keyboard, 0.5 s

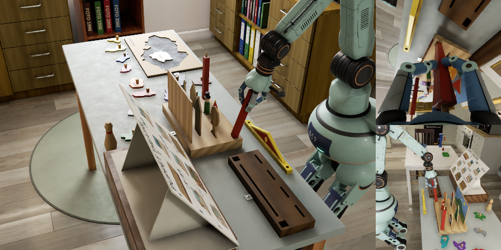R 217 837 1304, -25 96 9, -91 -21 -35, 13, tips 0 -11 143, 16 6 145, -15 6 145. Base. Camera 1878, 0 58 82, 100 -1 0

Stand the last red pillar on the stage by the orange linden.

> a13 f1 w6 k3 e1 l7 x1 thumb 0 -1 1 index -1 0 0 middle 1 0 0
